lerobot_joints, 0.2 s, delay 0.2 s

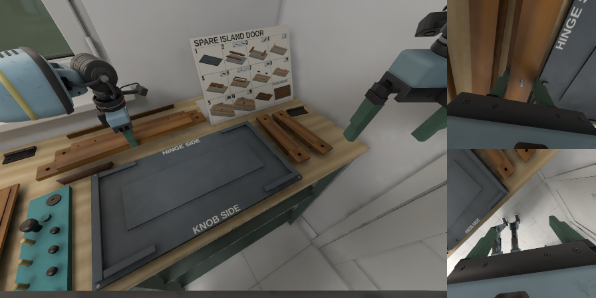R joints 155 58 -99 116 116 -101 59, 415 -277 249, 0 0 -100, 0 -100 0, 110. L joints 128 43 -104 82 -83 83 -22, 593 295 62, 0 1 -100, -87 -50 -1, 48. Torso joints 366. Base. Head 0 49. Camera 208 0 444, 66 0 -75, 0 -100 0
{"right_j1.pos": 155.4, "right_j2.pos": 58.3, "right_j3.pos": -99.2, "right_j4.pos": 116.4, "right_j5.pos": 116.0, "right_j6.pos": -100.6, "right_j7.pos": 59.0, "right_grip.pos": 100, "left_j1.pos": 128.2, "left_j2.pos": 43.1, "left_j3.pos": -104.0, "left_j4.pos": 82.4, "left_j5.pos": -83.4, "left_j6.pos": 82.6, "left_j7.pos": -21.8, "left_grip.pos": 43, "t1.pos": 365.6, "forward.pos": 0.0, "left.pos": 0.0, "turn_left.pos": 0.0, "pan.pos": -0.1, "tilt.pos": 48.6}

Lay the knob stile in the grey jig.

{"right_j1.pos": 155.6, "right_j2.pos": 58.3, "right_j3.pos": -99.1, "right_j4.pos": 116.3, "right_j5.pos": 116.1, "right_j6.pos": -100.7, "right_j7.pos": 58.9, "right_grip.pos": 100, "left_j1.pos": 132.7, "left_j2.pos": 44.5, "left_j3.pos": -103.6, "left_j4.pos": 102.7, "left_j5.pos": -82.6, "left_j6.pos": 83.8, "left_j7.pos": -0.2, "left_grip.pos": 34, "t1.pos": 364.5, "forward.pos": -0.3, "left.pos": 0.1, "turn_left.pos": 0.0, "pan.pos": -0.1, "tilt.pos": 48.6}
